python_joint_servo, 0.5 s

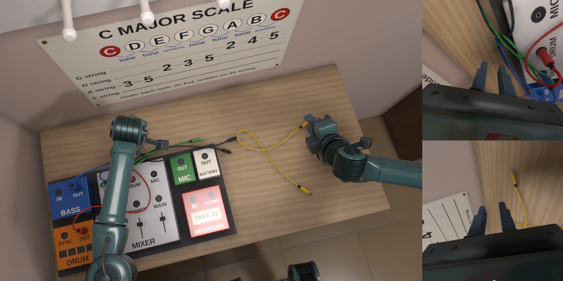R joints 97 42 -102 107 -131 66 -20, 584 -160 132, 70 1 -71, -71 -13 -70, 26. L joints 90 30 -92 49 -101 84 72, 651 327 94, 15 18 -97, -79 62 -1, 22. Torso joints 386. Base. Camera 347 155 1039, 27 -5 -96, -23 -97 -1
right.servo_j([1.690, 0.727, -1.785, 1.868, -2.289, 1.147, -0.342])
right.gripper.move(0.026)
left.servo_j([1.579, 0.523, -1.609, 0.849, -1.767, 1.462, 1.248])
left.gripper.move(0.022)
torso.move(0.386)
base.move(0.000, 0.000, 0.000)

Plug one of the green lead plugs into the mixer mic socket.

right.servo_j([1.687, 0.727, -1.787, 1.868, -2.294, 1.144, -0.340])
left.servo_j([1.499, 0.529, -1.659, 0.863, -1.785, 1.335, 1.262])
torso.move(0.387)
